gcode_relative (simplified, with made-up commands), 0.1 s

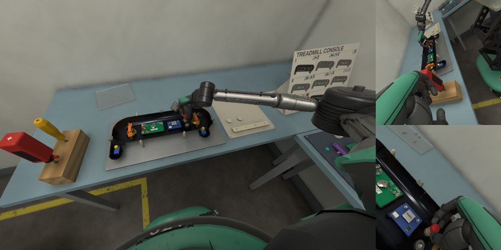R 529 -129 45, 1 0 -100, 97 24 1, 12, tips 15 34 124, 24 61 125, 6 61 125, -10 41 59, -21 41 54. L 342 460 222, -1 0 -100, -26 97 0, 16, tips 17 -25 107, 17 -68 108, 6 -43 74, -10 -41 66, -21 -39 59. Base. Head -15 47. Camera 117 -20 515, 59 -18 -79, -25 -97 2

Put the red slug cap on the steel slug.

T1 G91 G1 X-0.8 Y-0.1 Z-0.8 A0.3 B-0.3 C0.2 S0.0
T2 G91 G1 X0.0 Y0.0 Z0.0 A0.0 B0.0 C0.0 S15.3
